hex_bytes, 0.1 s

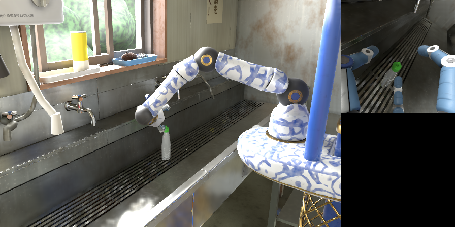R -47 483 1409, 22 33 92, 95 13 -27, 80, tips 0 -48 147, 42 24 147, -41 24 146. Camera 716, 0 31 95, 100 0 0

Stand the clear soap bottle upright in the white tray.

6DA84F82779A8AF7806EC800800800800800800800800800
